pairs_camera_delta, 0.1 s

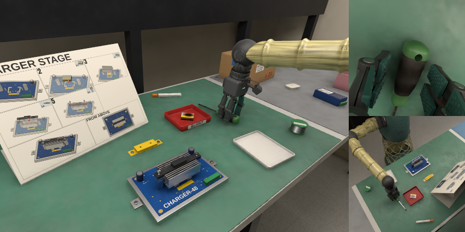R 209 -13 835, -9 82 56, -76 31 -58, 53. Base. Camera 440, 3 -86 -51

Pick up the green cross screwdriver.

position x=-1 y=+8 z=+4 rotation rx=+0.2 ry=-0.1 rz=+0.1 | base forward=+0 left=+0 turn_left=+0.0
